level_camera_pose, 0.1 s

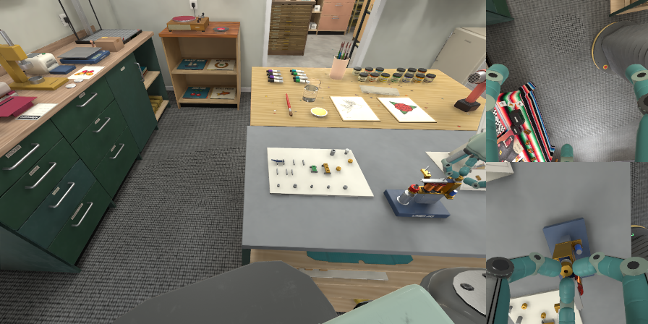R 588 428 364, 0 100 0, -72 0 -69, 16, tips 0 -16 132, 14 8 132, -14 8 132. L -519 168 78, 0 100 0, 95 0 31, 142, tips 0 82 147, 71 -41 147, -71 -41 147. Base. Head -18 45. Camera 566, 0 71 71, 100 0 0
R647607341500600500428500431016t500500500i500500500m500500500 L370542270500600500595500531142t500500500i500500500m500500500 B500500500 E500500

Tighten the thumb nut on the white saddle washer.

R647608341500600500479500402016 E501500
